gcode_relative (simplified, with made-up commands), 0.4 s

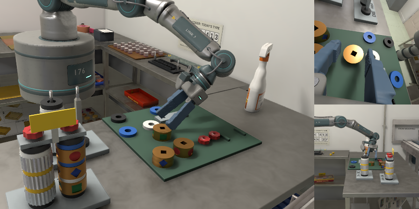R 661 -125 75, -51 -55 -67, -78 63 8, 64. Camera 1083 -844 477, -48 78 -41, 83 55 7

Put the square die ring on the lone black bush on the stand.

G91 G1 X-0.9 Y-1.4 Z-0.1
